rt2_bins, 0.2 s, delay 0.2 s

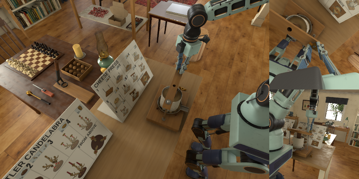R 408 -102 252, 1 0 -100, 75 -66 0, 21. Base. Camera 392 502 833, 26 -53 -80, -92 -39 -3

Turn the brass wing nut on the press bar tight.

0 128 128 128 128 128 128 234 128 128 128
